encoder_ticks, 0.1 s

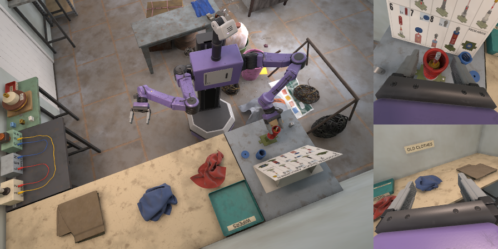R joints 99 -11 -95 136 -75 145 -154, 385 -561 318, 97 -24 -10, -24 -97 4, 94. L joints 124 66 56 129 20 84 64, 558 285 185, 78 23 -59, 28 -96 0, 72. Torso joints 680. Base. Camera 995 -277 1488, -41 0 -91, 17 98 -8
3173,1927,967,3597,1194,3696,300,94,3461,2802,2687,3510,2272,3009,2775,72,680,0,0,2048

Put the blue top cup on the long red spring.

3173,1927,967,3597,1194,3696,300,94,3467,2803,2690,3511,2280,3014,2768,72,680,0,0,2048
